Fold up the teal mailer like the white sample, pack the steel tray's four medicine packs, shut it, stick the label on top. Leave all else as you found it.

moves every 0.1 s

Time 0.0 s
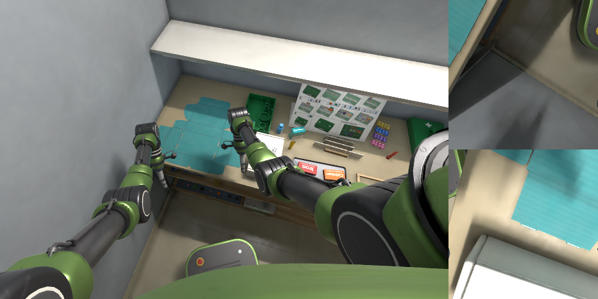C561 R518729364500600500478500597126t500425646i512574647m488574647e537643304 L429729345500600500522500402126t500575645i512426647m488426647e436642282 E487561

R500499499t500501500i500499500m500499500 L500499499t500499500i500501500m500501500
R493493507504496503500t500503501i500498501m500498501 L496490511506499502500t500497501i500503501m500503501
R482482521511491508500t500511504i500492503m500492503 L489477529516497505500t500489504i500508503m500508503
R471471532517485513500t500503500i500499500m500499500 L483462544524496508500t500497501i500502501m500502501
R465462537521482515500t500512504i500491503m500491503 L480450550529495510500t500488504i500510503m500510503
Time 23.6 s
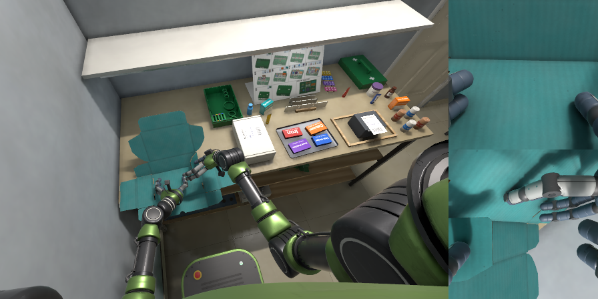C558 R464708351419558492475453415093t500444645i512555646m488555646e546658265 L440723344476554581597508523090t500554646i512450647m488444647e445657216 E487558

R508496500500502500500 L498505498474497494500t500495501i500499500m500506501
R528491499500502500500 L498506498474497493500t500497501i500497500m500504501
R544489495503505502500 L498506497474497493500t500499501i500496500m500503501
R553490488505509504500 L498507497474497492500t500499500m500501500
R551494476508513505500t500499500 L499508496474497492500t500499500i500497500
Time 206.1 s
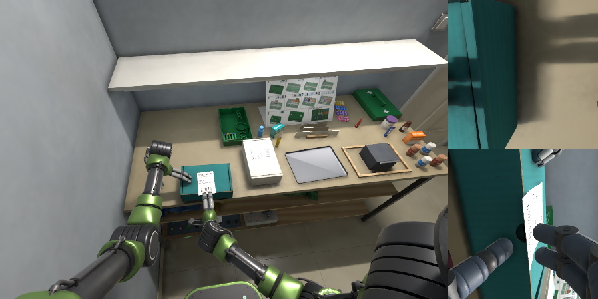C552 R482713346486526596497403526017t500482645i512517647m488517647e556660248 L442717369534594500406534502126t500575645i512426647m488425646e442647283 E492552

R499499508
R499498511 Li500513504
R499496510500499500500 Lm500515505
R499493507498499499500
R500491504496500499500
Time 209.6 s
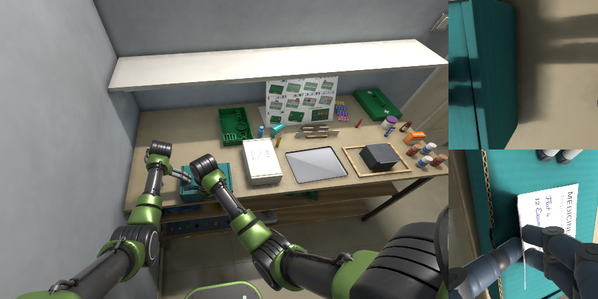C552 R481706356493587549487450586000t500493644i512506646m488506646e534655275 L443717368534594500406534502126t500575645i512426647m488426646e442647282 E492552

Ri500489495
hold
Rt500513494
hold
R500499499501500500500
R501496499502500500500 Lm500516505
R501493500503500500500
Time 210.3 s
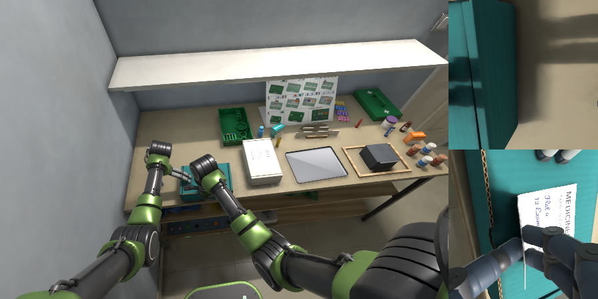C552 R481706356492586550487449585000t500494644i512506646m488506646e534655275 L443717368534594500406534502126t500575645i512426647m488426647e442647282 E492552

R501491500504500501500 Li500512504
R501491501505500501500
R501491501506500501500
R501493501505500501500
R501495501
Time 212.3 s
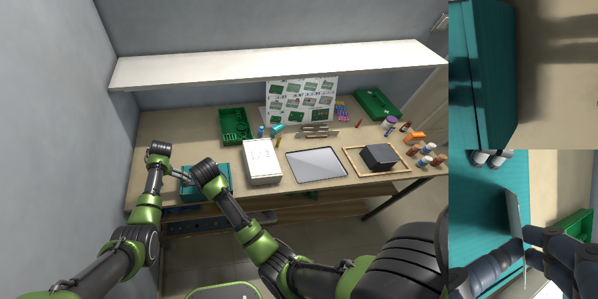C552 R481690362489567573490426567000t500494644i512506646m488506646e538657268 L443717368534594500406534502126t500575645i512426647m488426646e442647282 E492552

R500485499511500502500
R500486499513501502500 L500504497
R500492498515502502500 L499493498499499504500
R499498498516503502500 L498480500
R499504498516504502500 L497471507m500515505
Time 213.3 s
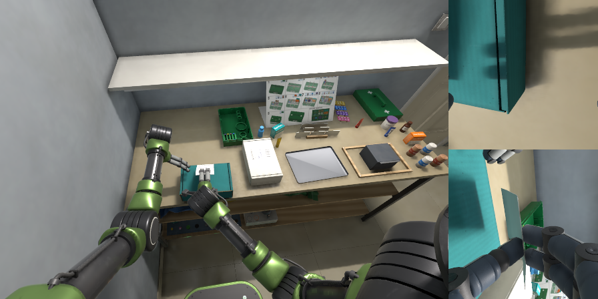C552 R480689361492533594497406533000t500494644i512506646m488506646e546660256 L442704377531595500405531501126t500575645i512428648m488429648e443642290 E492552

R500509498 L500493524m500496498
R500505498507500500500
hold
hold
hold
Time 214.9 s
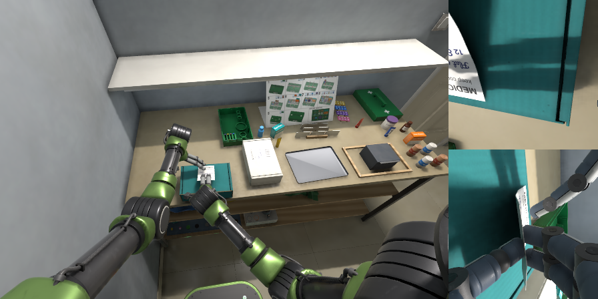C552 R480703362493548587496412548000t500495644i512506646m488506646e544659258 L459710381531595499405531501126t500575645i512426647m488427646e450636296 E492552

R500508497479499498500 L510509497
R500505498486500499500 L504511498
R500502498 L502516499
L501519499
L501517499
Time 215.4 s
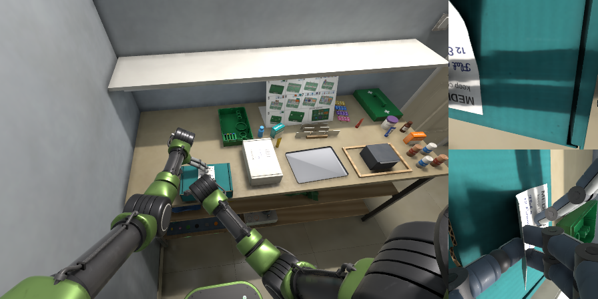C552 R481705361494561579495421561000t500495644i512506646m488506646e541658263 L461716381531595499405531501126t500575645i512424646m488425646e451635297 E492552

L501511498
Rt500514492i500488494m500487494 Li500503501
Rt500499500i500499500m500499500 Li500505502m500504502
Rt500498500i500501500m500501500 Li500506502m500505503
Rt500498500i500503500m500503500 Li500507502m500506503
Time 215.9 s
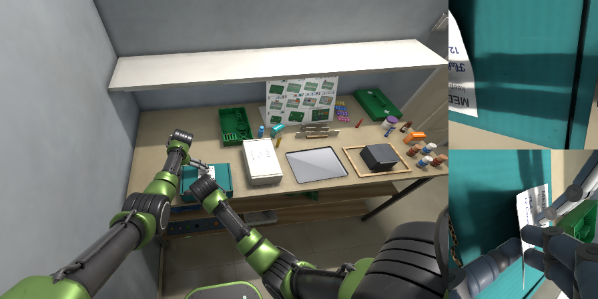C552 R481705361494561579495421561000t500492644i512507646m488507646e541658264 L461717382534594500406534502126t500575645i512422645m488422645e450635299 E492552

Rt500497500i500504500m500504500 Li500508503m500507504
Rt500493500i500507500m500508500 Li500508503m500508504
Rt500491501i500507500 Li500509504m500509504
Rt500491501 Lm500510504
Rt500493501 Li500509504m500510504
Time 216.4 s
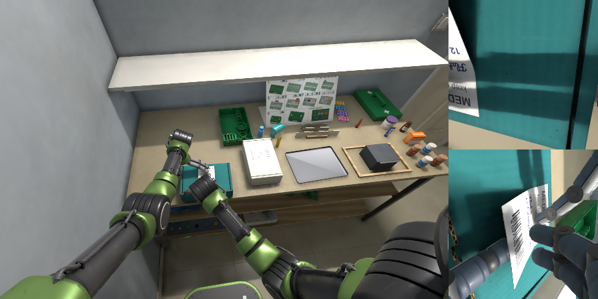C552 R481705362494561579495421561015t500483645i512514646m488514646e541658264 L461717382534594500406534502126t500575645i512423645m488423646e450635299 E492552

Rt500495501i500502501 Li500510504m500511504
Li500510504m500511504
Li500511504m500512504
Rm500501500
Rt500501500 Li500511504m500512504
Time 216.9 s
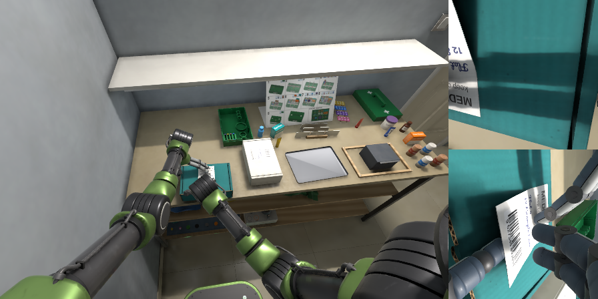C552 R480705362494561579495421561019t500479646i512516647m488515646e540658264 L461717382534594500406534502126t500575645i512425646m488424646e450635299 E492552

Lm500512504
Rt500502500 Lm500513504
Rt500502500 Li500511504
R501498499t500502500
R501496498t500502500 Li500512505m500513505
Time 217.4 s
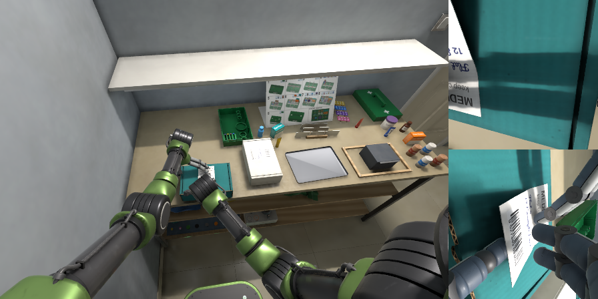C552 R481705361494561579495421561017t500482646i512516647m488516646e540658264 L461716382534594500406534502126t500575645i512425646m488424646e450635299 E492552

R501495496t500502500 Lm500514505
R501495493
R501496490
R501497487t500501499 Li500513504m500515505
R501498484t500502498
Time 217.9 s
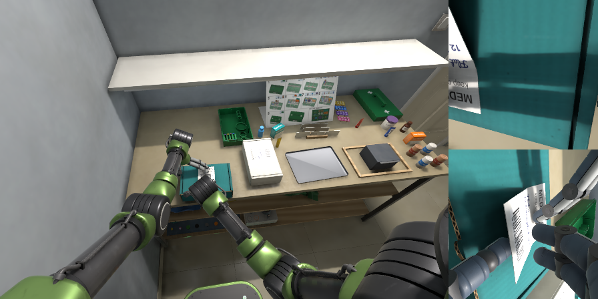C552 R481704359494561579495421561016t500483646i512516647m488516646e541659262 L461716382535594500406535502126t500575645i512425646m488425646e450635298 E492552

R501498483
R502499484 Li500513504m500515505
R502500482t500499501 Lm500515505
R502499479t500499501
R502498474
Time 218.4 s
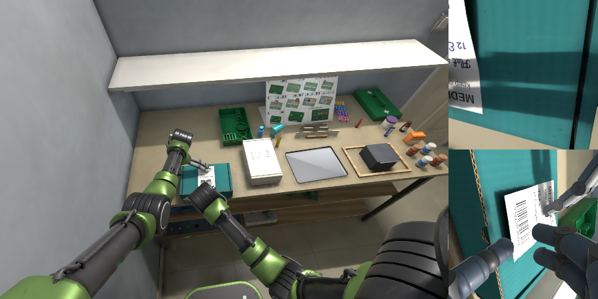C552 R481703352494561579495421561016t500483646i512516647m488516646e544660259 L461716382534594500406534502126t500575645i512426646m488425646e450634299 E492552

R503496470
R506494466
R507494469
R505495479 Li500513504
Lm500515506
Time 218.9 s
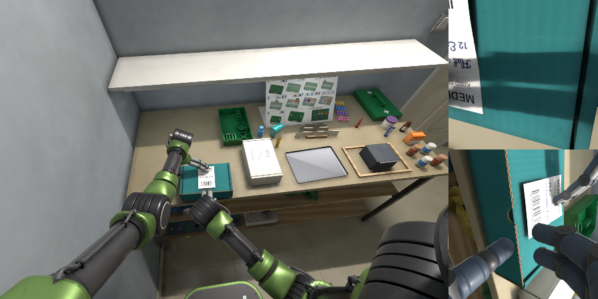C552 R483701341494561579495421561016t500483646i512516647m488516646e550660252 L461716382534594500406534502126t500575645i512426647m488426646e450634299 E492552

R501499497
hold
Lm500516505
hold
R509497497t500497500i500502500m500503500 L498501497i500512504
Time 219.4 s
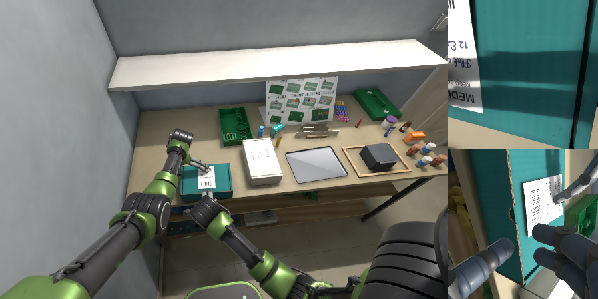C552 R483701341494561579495421561016t500483646i512516647m488516646e551660252 L461716382535594500406535502126t500575645i512426647m488426647e450635299 E492552

R524492491502499500500 L495490497
R539486486504499500500t500495500i500505500m500505501 L494481495
R549482482505500501500 L496475492m500514504
R553480483504500501500t500495500i500506500m500505500 L499476484500499503500i500501500m500507501
R554478486 L503483472i500492497m500493497
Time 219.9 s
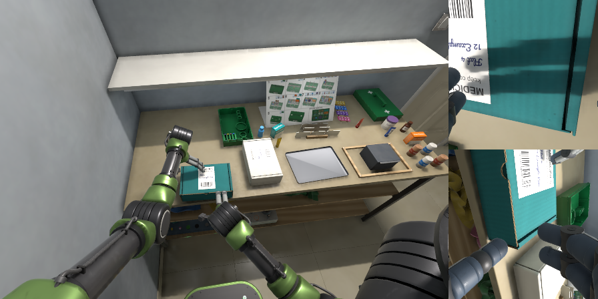C552 R499695335493558581495419558028t500477646i512522647m488522647e562660241 L460709379531595500405531501120t500575645i512436650m488440651e450638294 E492552

R554477490t500495500i500506500m500506500 L504494462i500490497m500487496
R554477493 L505504457i500491497m500487496
R545481495m500503500 L504512463
R529487497501501499500 L503518476
R514494498 L502522488
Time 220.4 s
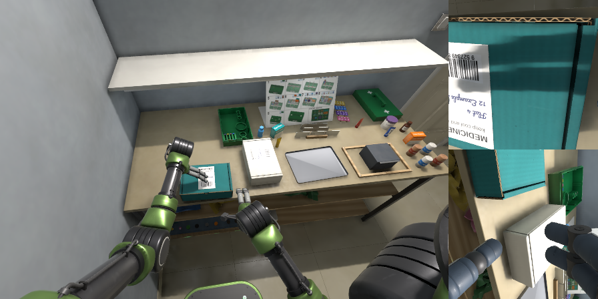C552 R516688333492558581496418558036t500473646i512527647m488526647e568657228 L461711366531595500405531500126t500575645i512426647m488427647e450648281 E492552

L502524496
R501500500 L501521498
L501514499
hold
Li500503502m500504502
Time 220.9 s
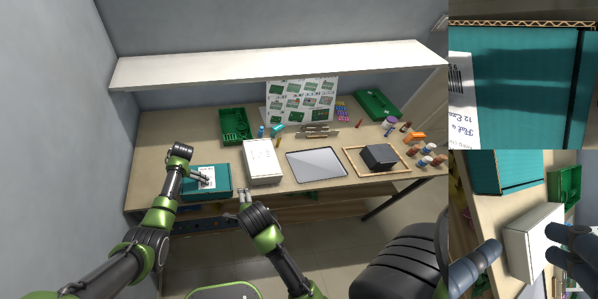C552 R517688334493557582495418557037t500473646i512527647m488526647e568656228 L462717366533594500406533501126t500575645i512422645m488422645e450648281 E492552

Li500505502m500505502
Lm500506503
L501496498i500507503m500507503
L498481498i500507503m500508504
L492466495i500507503m500509504
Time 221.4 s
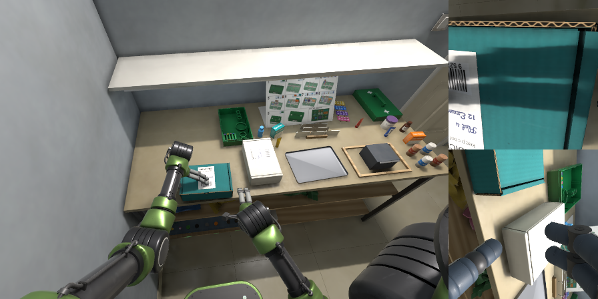C552 R517688334493557582495418557037t500473646i512527647m488526647e568656228 L461715366532595500405532501126t500575645i512427647m488427647e449648280 E492552

L483452489
L475449482503499501500i500499499m500499499
L471453476510497500500i500497499m500497498
L471461472516495500500m500496498
L472466470520493500500
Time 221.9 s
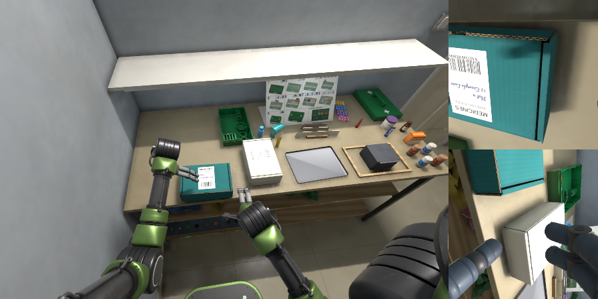C552 R517688333493557582495418557037t500473646i512527647m488526647e568656227 L452697359531594511405531501126t500575645i512426647m488427647e446653270 E492552

L477473474519494500500
L485483483
hold
L498497497502499500500
hold
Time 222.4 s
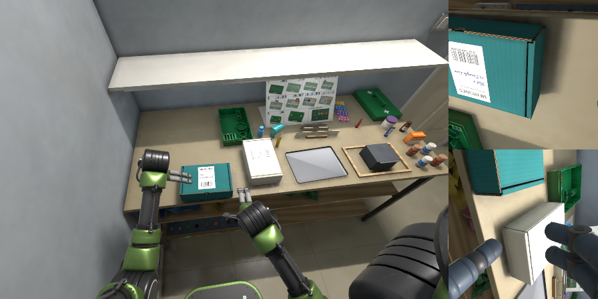C552 R517688334493557582495418557037t500473646i512527647m488526647e568657228 L447692354530592526405531501126t500575645i512426647m488427647e444658257 E492552

hold
hold
hold
hold
R500499498
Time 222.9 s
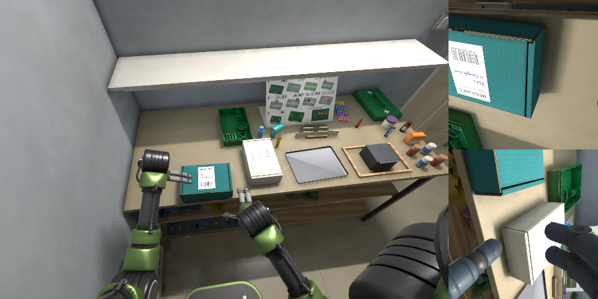C552 R517688333493557582495418557037t500473646i512527647m488526647e568656228 L447692354530592526405531500126t500575645i512426647m488427647e444658256 E492552

hold
hold
hold
hold
hold
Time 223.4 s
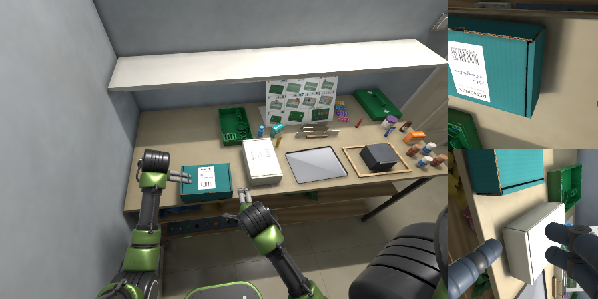C552 R517688333493557582495418557037t500473646i512527647m488526647e568656228 L447692354530592526405531500126t500575645i512426647m488427647e444658256 E492552

hold
hold
hold
hold
hold
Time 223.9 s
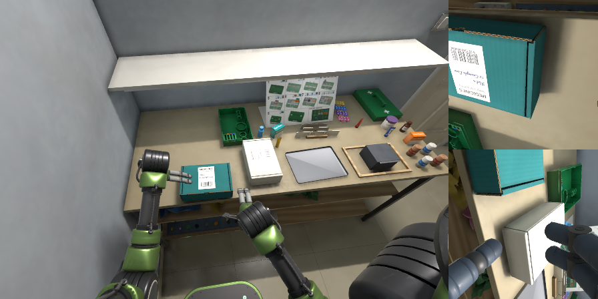C552 R517688333493557582495418557037t500473646i512527647m488526647e568656228 L447692354530592526405531500126t500575645i512426647m488427647e444658256 E492552

done
